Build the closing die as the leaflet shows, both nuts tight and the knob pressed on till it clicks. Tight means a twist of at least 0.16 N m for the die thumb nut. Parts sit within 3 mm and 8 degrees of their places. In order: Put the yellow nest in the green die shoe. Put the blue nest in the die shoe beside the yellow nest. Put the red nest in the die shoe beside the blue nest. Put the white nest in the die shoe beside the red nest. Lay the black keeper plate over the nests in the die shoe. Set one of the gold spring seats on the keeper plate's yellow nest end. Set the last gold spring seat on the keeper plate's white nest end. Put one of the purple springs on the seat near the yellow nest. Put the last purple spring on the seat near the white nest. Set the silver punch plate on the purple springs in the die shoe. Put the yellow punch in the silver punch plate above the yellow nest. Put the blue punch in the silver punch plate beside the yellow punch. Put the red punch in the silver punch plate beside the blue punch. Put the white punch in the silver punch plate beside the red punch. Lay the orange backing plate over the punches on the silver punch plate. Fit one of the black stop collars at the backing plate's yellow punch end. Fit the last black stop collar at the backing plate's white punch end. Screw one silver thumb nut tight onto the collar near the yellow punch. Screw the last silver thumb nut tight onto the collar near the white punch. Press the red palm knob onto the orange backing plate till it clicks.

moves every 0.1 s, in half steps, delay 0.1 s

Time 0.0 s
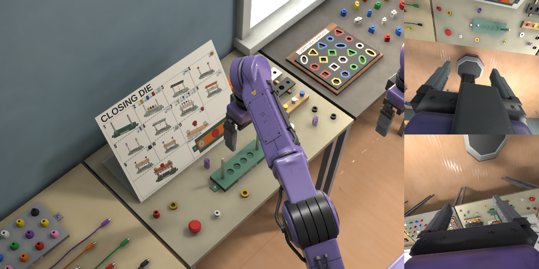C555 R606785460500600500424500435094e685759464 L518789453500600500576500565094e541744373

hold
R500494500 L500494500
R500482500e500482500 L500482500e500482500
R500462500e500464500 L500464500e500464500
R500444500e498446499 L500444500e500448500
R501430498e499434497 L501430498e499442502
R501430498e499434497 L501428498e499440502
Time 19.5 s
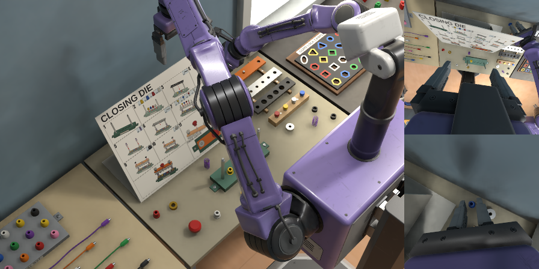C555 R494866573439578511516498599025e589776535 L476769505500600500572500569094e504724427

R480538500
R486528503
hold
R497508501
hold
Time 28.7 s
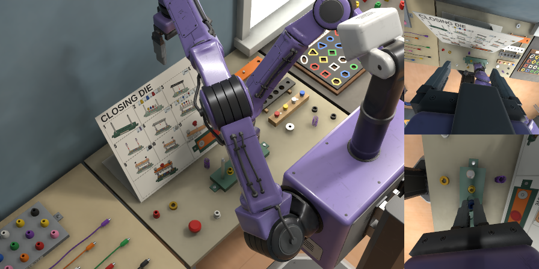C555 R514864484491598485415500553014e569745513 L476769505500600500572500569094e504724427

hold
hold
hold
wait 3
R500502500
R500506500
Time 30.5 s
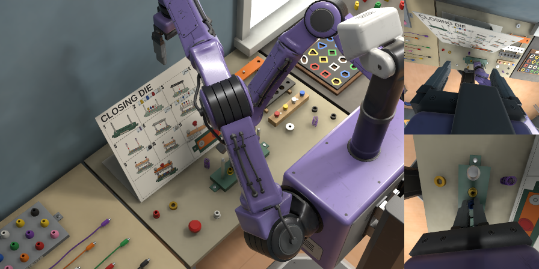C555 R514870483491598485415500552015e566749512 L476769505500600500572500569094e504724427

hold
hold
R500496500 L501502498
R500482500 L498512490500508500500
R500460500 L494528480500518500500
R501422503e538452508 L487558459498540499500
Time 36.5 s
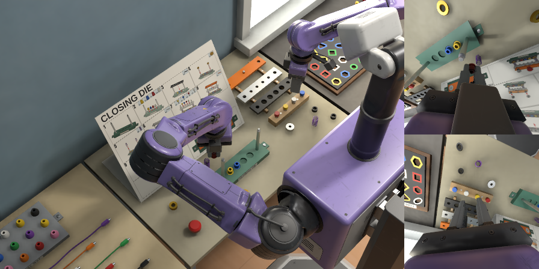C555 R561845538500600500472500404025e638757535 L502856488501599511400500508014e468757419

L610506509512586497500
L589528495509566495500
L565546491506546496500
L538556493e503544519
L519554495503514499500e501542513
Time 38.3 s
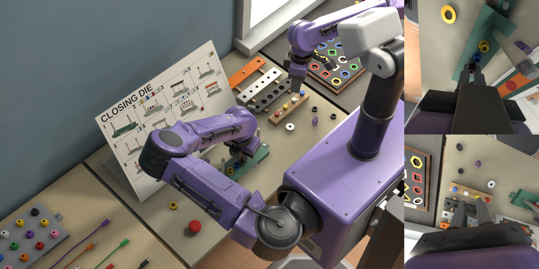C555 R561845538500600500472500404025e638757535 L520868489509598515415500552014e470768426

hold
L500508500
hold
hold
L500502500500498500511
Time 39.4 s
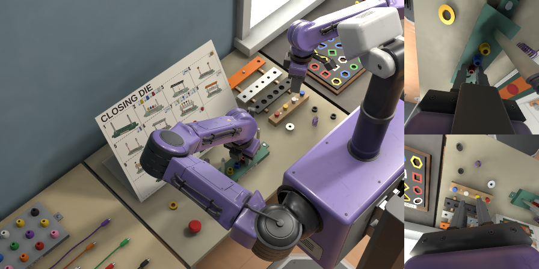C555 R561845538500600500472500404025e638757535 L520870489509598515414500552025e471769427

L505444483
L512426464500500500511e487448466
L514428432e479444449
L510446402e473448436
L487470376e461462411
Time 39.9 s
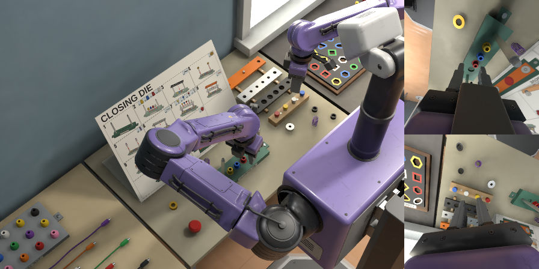C555 R561845538500600500472500404025e638757535 L522858481509598515414500551036e468760420

L455488363e451476382
L427502359e445492351
L407510363e449504331
L403516372e462516324
L408520386e477524333
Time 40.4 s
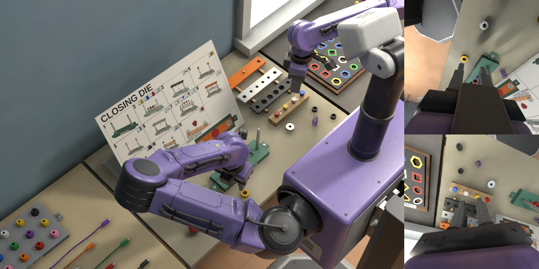C555 R561845538500600500472500404025e638757535 L509858456509598516414499551036e459758394

L431526413
L455532443
L478526471
L490518487
hold
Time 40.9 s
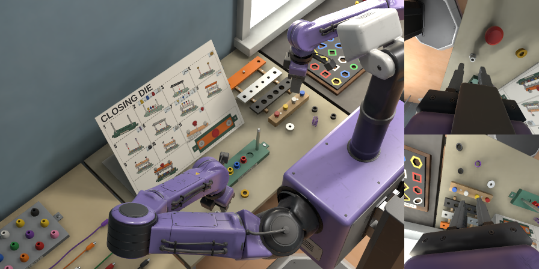C555 R561845538500600500472500404025e638758535 L500862445509598515414500552036e457762378

hold
hold
hold
hold
L499514502
L498530499
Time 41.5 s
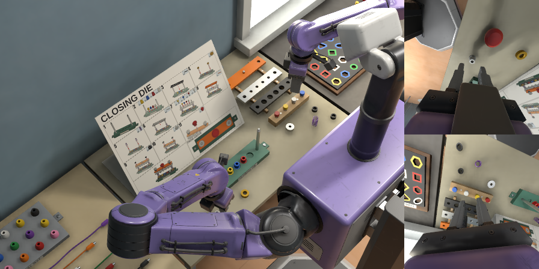C555 R561845538500600500472500404025e638758535 L500863445509598515414500552036e457762378

L498548499
L498556499
L500548500
L500534500e496522514
L500518500e498514505
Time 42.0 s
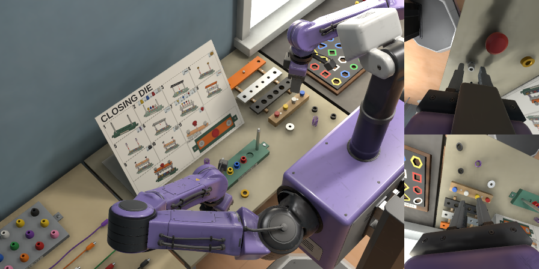C555 R561845538500600500472500404025e638758535 L500872445509599515414500552036e456766382

L500508500e498510499
hold
L500500500500500500464
L500500500
hold
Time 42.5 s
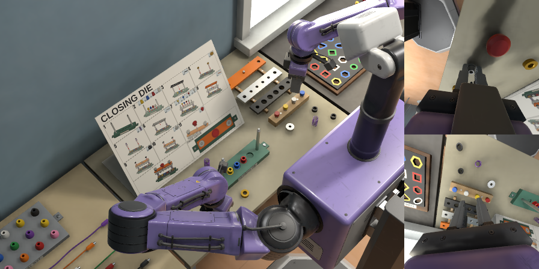C555 R561845538500600500472500404025e638757535 L499873445509599515414500552015e456767382

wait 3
L502486501
L504470506
L518450528
L537440555
L560442587e516464603
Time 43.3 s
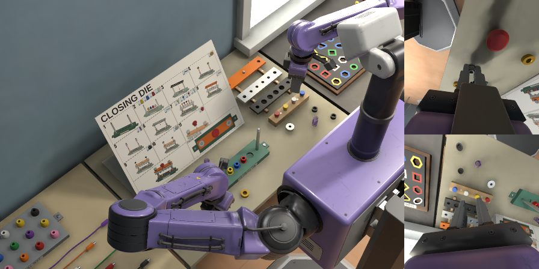C555 R561845538500600500472500404025e638757535 L501867448509598515414500551015e457764384

L577452614e526472636
L589464631e536484651
L595472638e550492655
L593476641e558498646
L587476641e563506630
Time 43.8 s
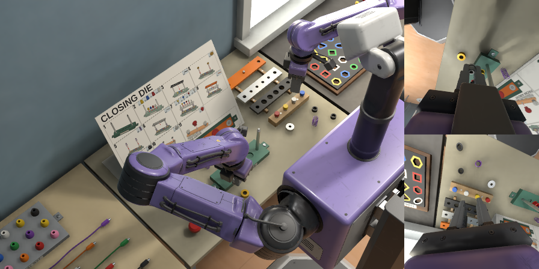C555 R561845538500600500472500404025e638757535 L516860471508599514414500552015e464760412

L567480630
L544488613
L521512588
L505536563
L497552538
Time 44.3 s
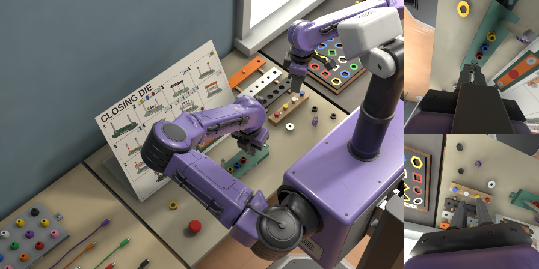C555 R561845538500600500472500404025e638757535 L525859491509599514414500552015e473763428

L496552518
L497538507
hold
L498510499
hold
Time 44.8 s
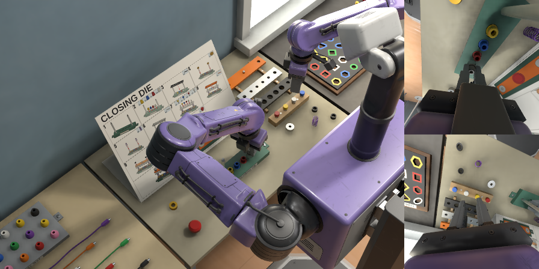C555 R561845538500600500472500404025e638757535 L525866494509599515414500551015e474767431

hold
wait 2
L501502498
L501506498
L501512498
L500516500
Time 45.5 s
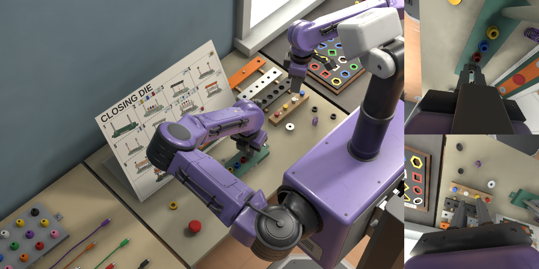C555 R561845538500600500472500404025e638757535 L525867493509599515414500552015e474768431

L500518500
L500518500e499518502
hold
L500508500
hold
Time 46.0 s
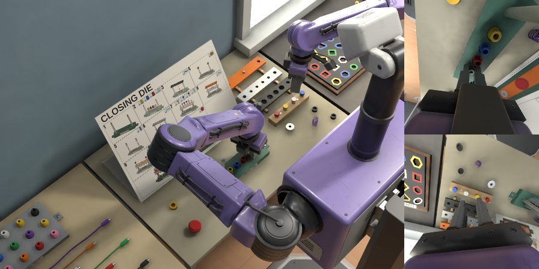C555 R561845538500600500472500404025e638757535 L525870493509599515414500552015e474770431

hold
hold
L500502500500500500510
hold
L500502500
hold
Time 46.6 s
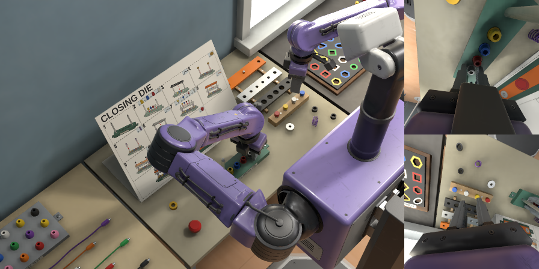C555 R561845538500600500472500404025e638757535 L525870493509599515414500552025e474770431

R497502503500494500500 L500490500
R492508509500484500500 L498474499
R480518520500464500525 L487448494497488501500
R467528531500438500500 L464426487492464503500
R456538542500412500500e448524519 L431418472485432504500
R445546550500390500500e439534519 L394424458478398506500e484418452
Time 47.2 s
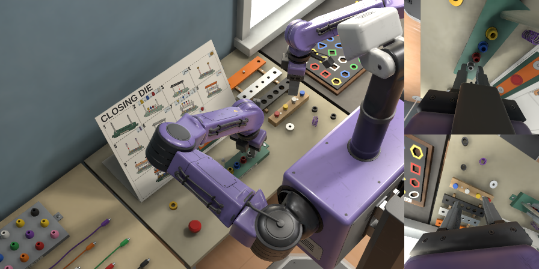C555 R558848541501600500491500400050e632759537 L522863492507599514410500544025e473762428

R442552553499380502500 L371440446477376503500
R444558552499382502500 L363456440478362499500
R453558543501400503500 L366470432484356497500
R467552529501428503500 L373476427488352497500e480446426
R481538518502456501500 L379478417492352499500e482446418
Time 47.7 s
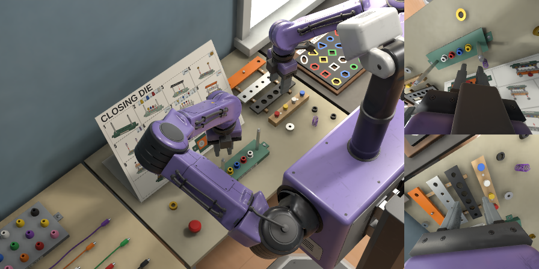C555 R548858550501600499559499419050e621766540 L499853483500600503406501466025e470749416

R492522509 L386480406496352498500e485446410
R497510503502492501500 L389480395497352501500e492442403
L392480383499352502500e499442397
L395478375499356502500e504446392
L400478373498364499500
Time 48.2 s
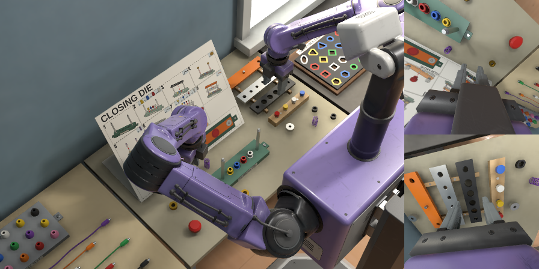C555 R546862552500600500569500428050e619767540 L478849464499600501474500403025e468739398

L415482386499386497500
L434486408499414497500
L456492437499444497500
hold
hold
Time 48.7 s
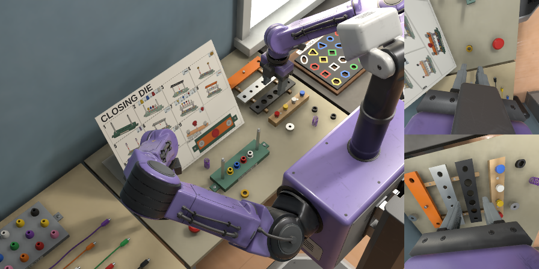C555 R546862552500600500569500427050e619767540 L464845446500600501537501407025e469734383

hold
hold
hold
R500514500
R500530500500498500500
R500550500e486524503
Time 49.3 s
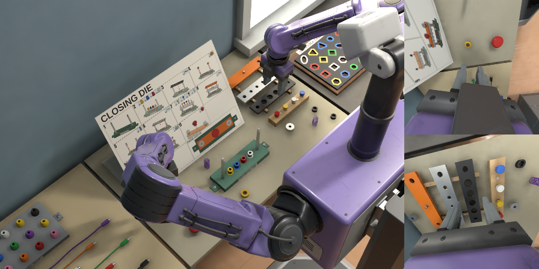C555 R546862552500600500569500427050e619768540 L463845445500600500540500408025e469734383

R500558500e481528503
R498550499e486528503
R500534500
hold
hold
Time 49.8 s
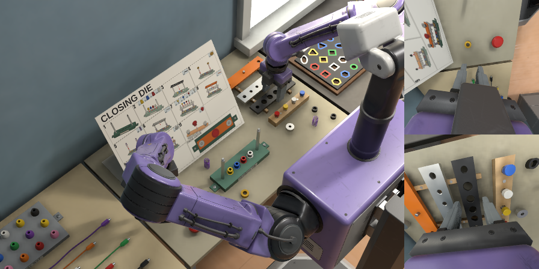C555 R546871552500600500569500428050e616772541 L463845445500600500540500408025e469734383

R500502500
R500502500500500500460
R500500500500500500460
R500500500500500500461
hold
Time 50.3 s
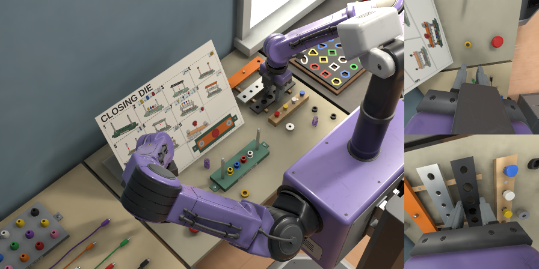C555 R546872552500600500569500428037e616772541 L463845445500600500540500408025e469734383

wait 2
R498484499
R497466492
R488436468
R475416439
R459406404e490450493
R448408375
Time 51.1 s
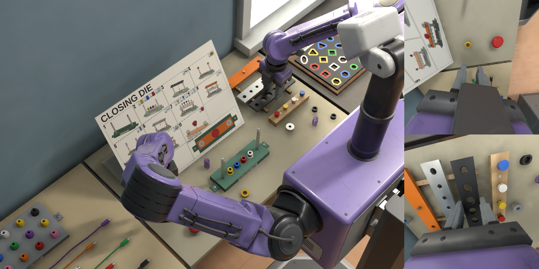C555 R544863547500600500569501428037e617766540 L463845445500600500540500408025e469734383

R440416358 L498500499
R438422348
R437426346e423446477
R436432343e414448471
R432438341e405452463
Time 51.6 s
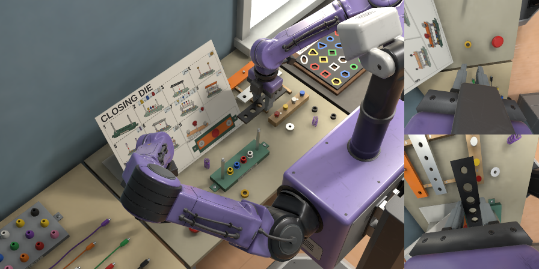C555 R532847521500600501569501428037e605756537 L463845445500600500540500408025e469734383

R430448341e394456453
R431462348e392466448
R437478361
R454500397
R471518433
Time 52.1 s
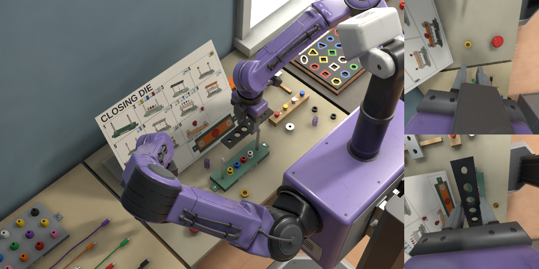C555 R520839492501600501569500428037e585749527 L463845445500600500540500408025e469734383

R484522467
hold
hold
hold
hold
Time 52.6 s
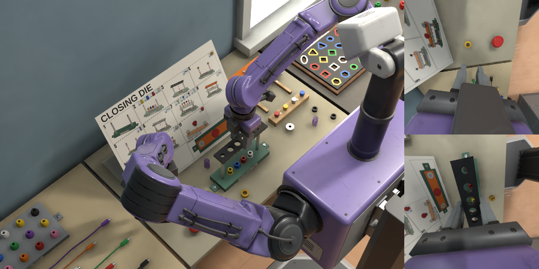C555 R517842486500600500569500428037e581750525 L463845445500600500540500408025e469734383

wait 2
R502502501
R504504502500502500500
R504512502
R504520502
R502534501
R500550500e487532505
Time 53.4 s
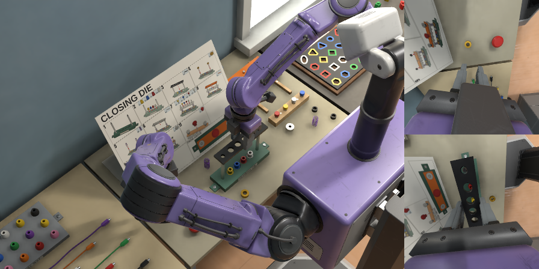C555 R517844486500600500569500428037e581751525 L463845445500600500540500408025e469734383

R500576500
R499600502
R500614500
R500612500e470570498
R500590500e480558500
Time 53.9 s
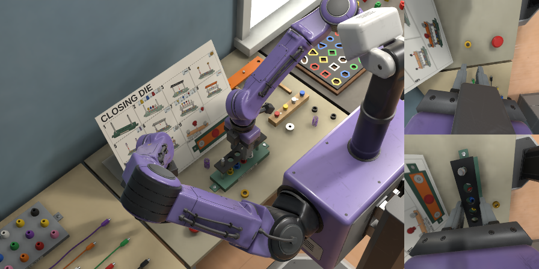C555 R517860486500600500569500427038e575761525 L463845445500600500540500408025e469734383

R500564500
hold
R502516501
hold
hold
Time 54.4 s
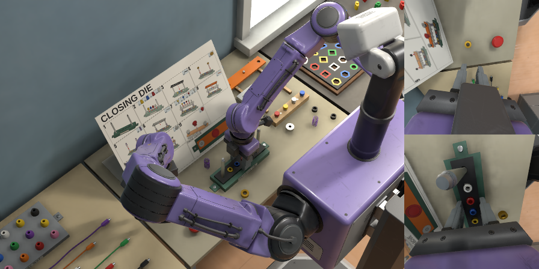C555 R517870486500600500569500428037e574767525 L463845445500600500540500408025e469734383

hold
R500500500500500500510
hold
hold
hold
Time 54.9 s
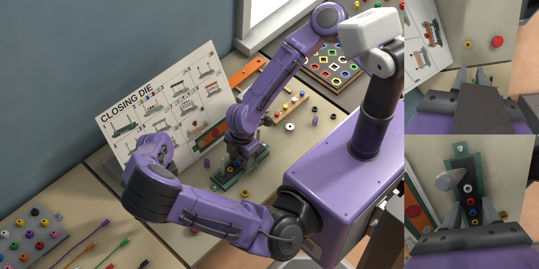C555 R517870486500600500569500427047e573767525 L463845445500600500540500408025e469734383

R500498500 L500500500499498502500
R502482501 L501504503498488504500
R506462507 L501512507497474507500
R526432525 L503522512492450514500
R550412550e582440536 L506532516485424520519e539476615
R583410580e622440551 L509538519480400522500
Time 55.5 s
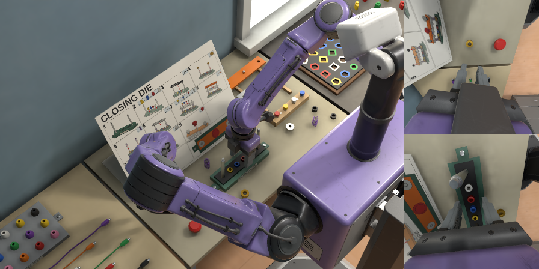C555 R520862489500600500569500427047e578761527 L463848446495600496558499418029e472731392

R607420604e654450557 L513542521475384522500
R624438620e676466553 L515544522467376520500
R630450627e689482542 L517548521460372517500
R627460634e693498528 L519548517452378514500
R620466640e687514512 L522546514448388508500
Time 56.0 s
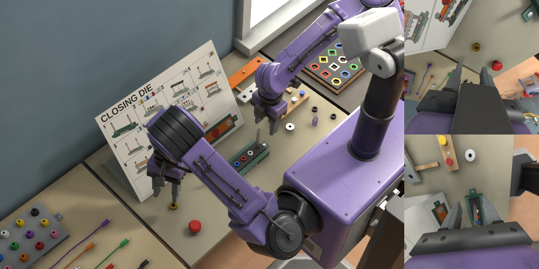C555 R541850511499600500569501427047e610754537 L465857450496595469599499483044e481736420

R609472644e670526500 L519542511458416501500
R598478639 L516536507470444498500
R578484617 L510526502484470497500
R558490587
R536496553
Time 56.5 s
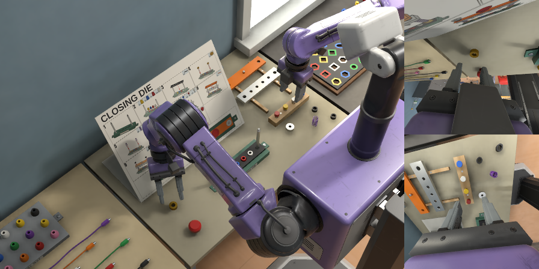C555 R558846535499600500569500427047e637759536 L468863451512587452597500523044e481748431

hold
R508500512
hold
R502500501500500500500
hold
hold
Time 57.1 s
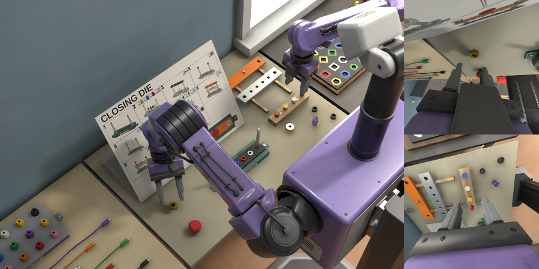C555 R561845538500600500569500427047e639760535 L468863451512587451597500523044e481749431

hold
L500514500
L503530499
L503548499
L503556499
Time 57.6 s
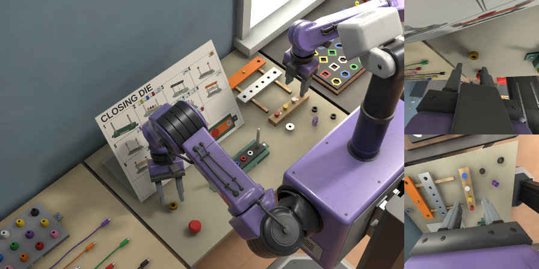C555 R561845538500600500569500427047e639760535 L468867451512587451597499523044e481751432

L501548498
L501534498
R500498500
L500508500
hold
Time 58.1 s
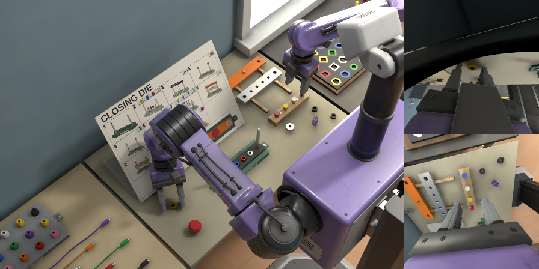C555 R561845538500600500569500427047e639760535 L468873451512587451597500523044e480756433

L500502500500500500460
L500500500500500500460
R500500500 L500500500500500500460
L500500500500500500490
L500500500500500500490
L500500500500500500490
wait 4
L502484501
L505466502502494501500
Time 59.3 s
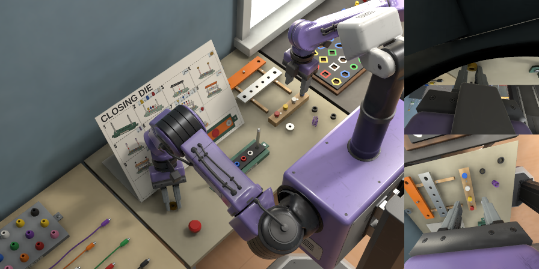C555 R561845538500600500569500427047e639760535 L468873451512587451597500523021e480756434

L524438515509470504500
L547418527518440508500
L574406546523408512500
L594402559524386515500
L605406565517372512500
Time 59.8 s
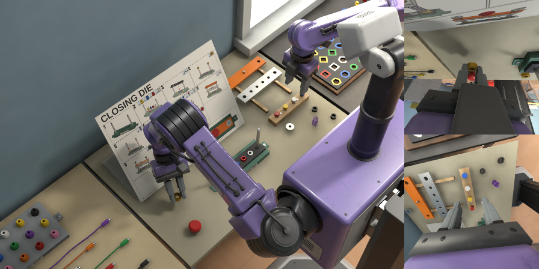C555 R561845538500600500569500427047e639760535 L475861455520591464586501551021e483741428

L608410567508366506500
L609412565499364493500e536430459
L609416565495366482500e524442456
L600426561496380474500e511458455
L587442556499400471500
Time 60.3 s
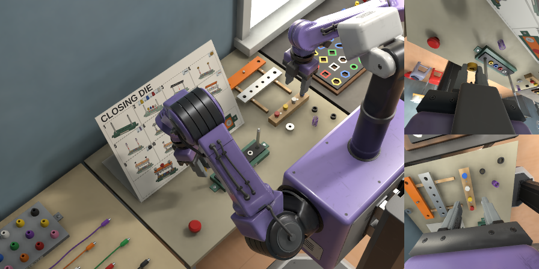C555 R561845538500600500569500427047e639760535 L495844467538592494518499598021e490727420

L563470541502428477500
L541494527501454483500
L520506513500474491500
L508508506500488496500
hold
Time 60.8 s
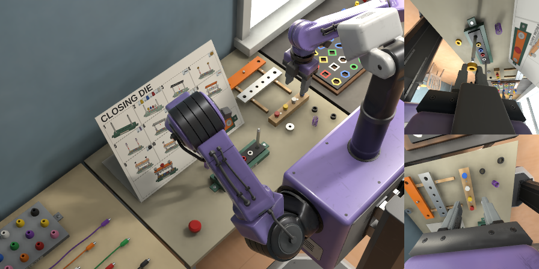C555 R561845538500600500569500427047e639760535 L506840474548587511477500597021e489726417

hold
hold
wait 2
L500504500
L501508498
L501514498
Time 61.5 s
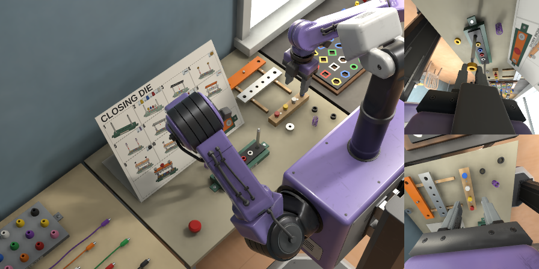C555 R561845538500600500569500427047e639760535 L506841474548587512476500597021e489726417

L500520500
L500530500
L500542500
L500566500
L500592500
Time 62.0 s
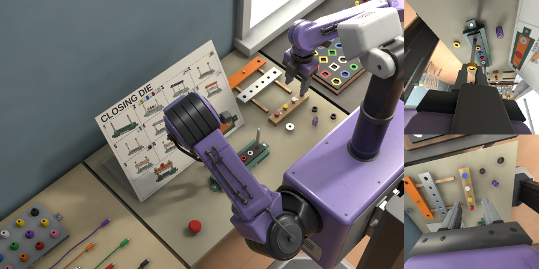C555 R561845538500600500569500427047e639760535 L506847474548587512476500597021e487730420

L500608500
L500610500
L500590500
L500564500
L500536500
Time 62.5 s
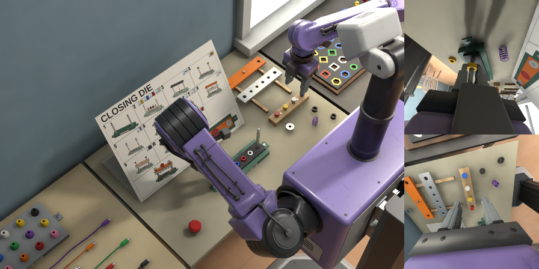C555 R561845538500600500569500427047e639760535 L506865474549587512476500597021e481744427

hold
L500506500
hold
hold
L500504500500500500512
hold
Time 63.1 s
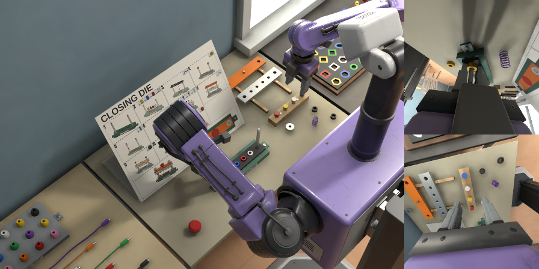C555 R561845538500600500569500427047e639760535 L506867474548587512476500597021e480745428

hold
hold
R499500497 L500500500
R497502488501494498500 L496488498499502502500
R491506472503486497500 L488474497499510506500
R484510441506470496500 L456458491498532519500
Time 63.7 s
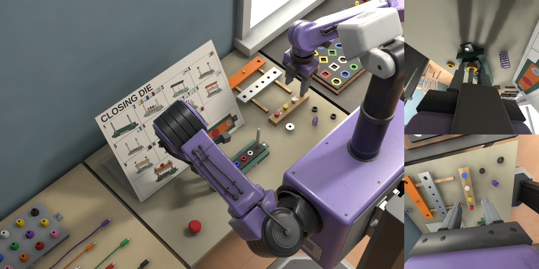C555 R561846537500600500570500429047e638760535 L505866474548587511477500597033e481744428

R474516410509452495500 L421450485498558534500
R466520378510432493500e416482513 L390450476500586546500
R459526360511416494496e388484512 L374452469504606550500
R454526347511406494500e372488509 L373454455509618545500
R447528341510402498500 L379456443512622538500
